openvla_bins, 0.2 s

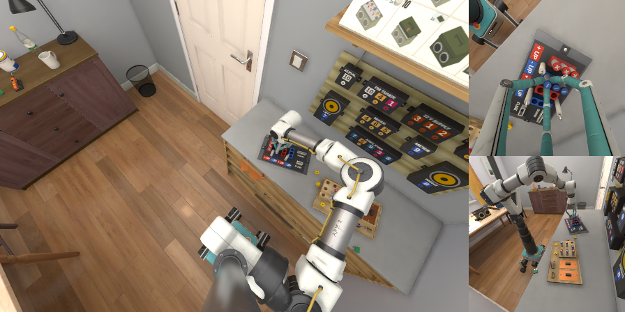R 252 -40 1078, 3 38 93, 40 -85 34, 12, tips 0 -11 200, 11 7 200, -12 6 199. Base. Camera 1046, 0 -40 -92

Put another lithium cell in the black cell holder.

128 128 129 128 128 128 0 128 128 128 128 128 128 128 128 128 128 128 128
